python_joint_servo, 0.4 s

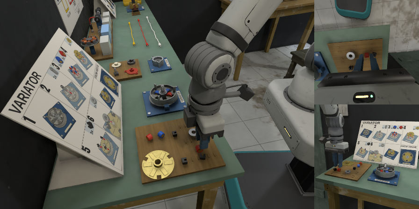R joints -28 21 116 0 44 15, 464 216 43, -1 0 -100, -22 98 0, 19. Torso joints 435. Camera 531 534 451, 9 -75 -66, -100 -4 -9
arm.servo_j([-0.491, 0.363, 2.017, 0.004, 0.769, 0.266])
arm.gripper.move(0.019)
torso.move(0.435)

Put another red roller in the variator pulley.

arm.servo_j([-0.491, 0.388, 2.029, 0.005, 0.733, 0.275])
